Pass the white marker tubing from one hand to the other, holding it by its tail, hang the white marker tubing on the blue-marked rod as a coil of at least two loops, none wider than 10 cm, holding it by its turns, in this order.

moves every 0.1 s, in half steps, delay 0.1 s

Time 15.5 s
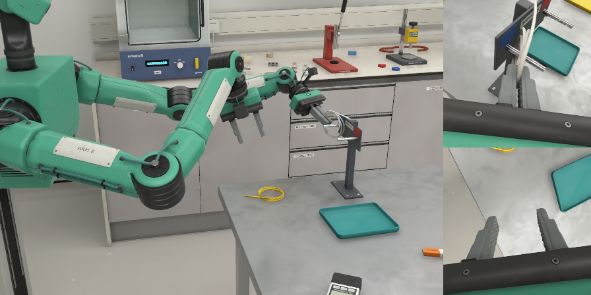C522 R521631581532594514595468501050e467620498 L585644646556547431423498436004e463638685

L496526489
L496524489
L494512493
L495502497
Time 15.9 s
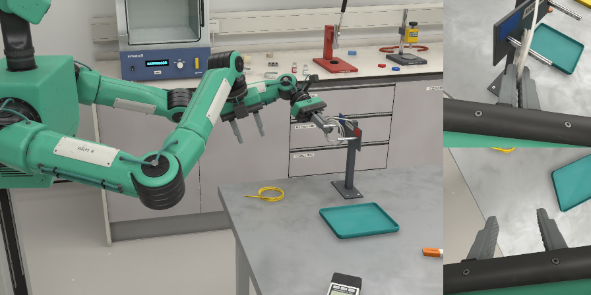C522 R521631581532594514595468501050e467620498 L586651644556547432423498436004e462640683

hold
hold
hold
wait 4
L496496500500500500518
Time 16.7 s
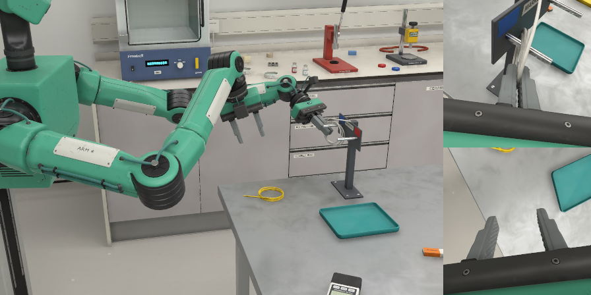C522 R521631581532594514595468501050e467620498 L585651644556547432423498436004e462640684

hold
hold
hold
L493494506
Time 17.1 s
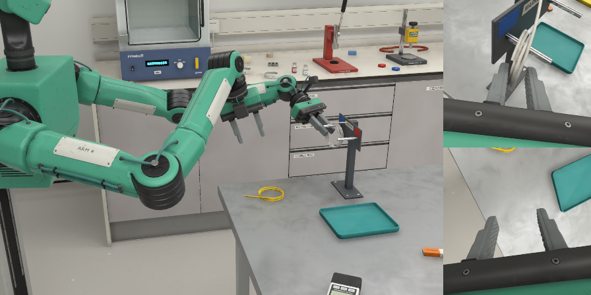C522 R521631581532594514595468501050e467620498 L585651644556547432423498436022e462640684

L483486517
L471478529
L463470536
L459464536
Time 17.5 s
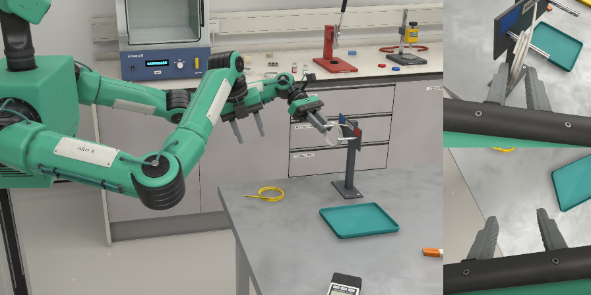C522 R521631581532594514595468501050e467620498 L582648648556547432423499436022e459643690

L454456532e479514535
L449454525
L447448519
L449448516500500500528
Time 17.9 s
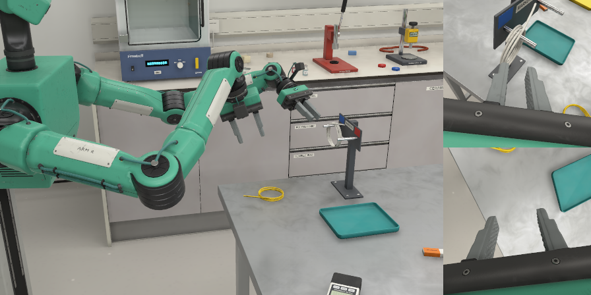C522 R521631581531594514595468501050e467621498 L574640654556547432423499436022e455646697

L455454512
L468470507
L484484501
hold
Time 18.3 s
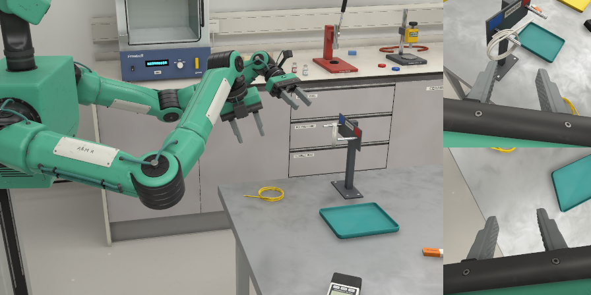C522 R521631581532594514595468501050e467621498 L565632657556547432424499436050e451646704

hold
hold
hold
hold
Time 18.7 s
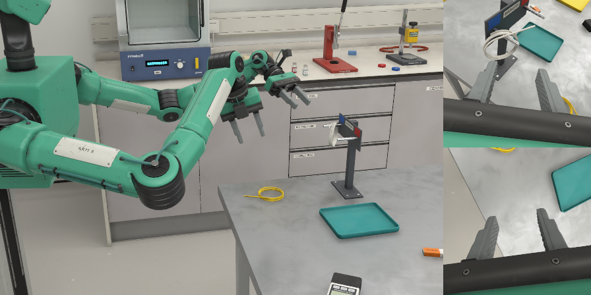C522 R521631581531594514595468501050e467621498 L565631657556547432423499436050e451646704

hold
hold
hold
hold
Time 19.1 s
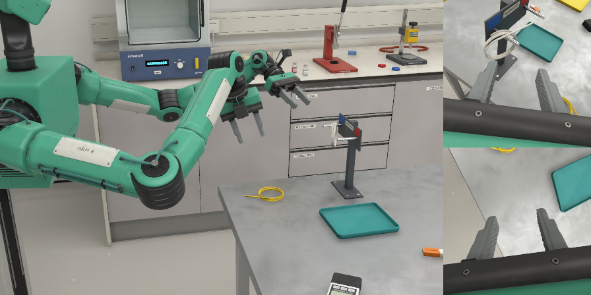C522 R521631581532594514595468501050e467621498 L565631657556547432423499436050e451646704

hold
hold
hold
hold
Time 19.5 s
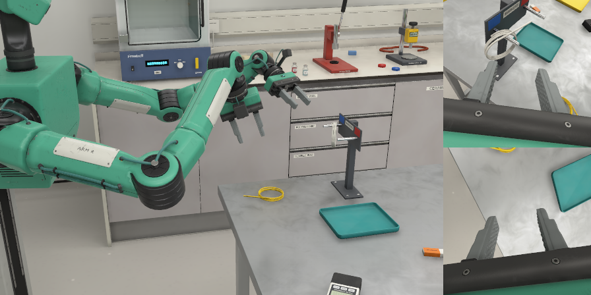C522 R521631581532594514595468501050e467621498 L565631657556547432423499436050e451646704

hold
hold
hold
hold
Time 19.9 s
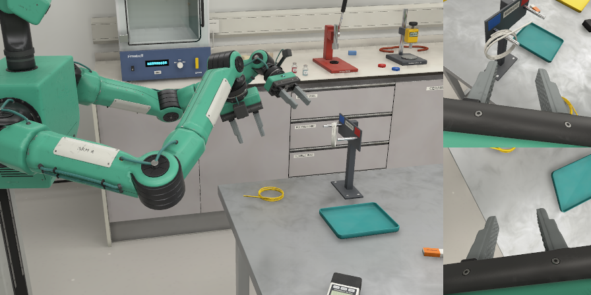C522 R521631581532594514595468501050e467621498 L565631657556547432423499436050e451646704

hold
hold
hold
hold
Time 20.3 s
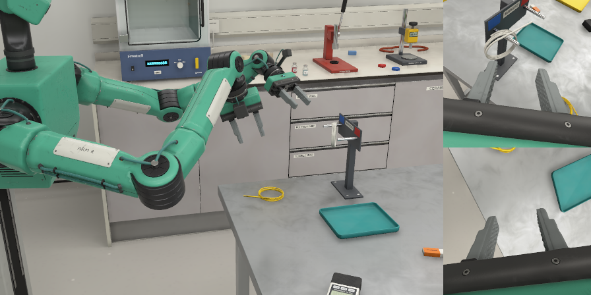C522 R521631581532594514595468501050e467621498 L565631657556547432423499436050e451646704

done
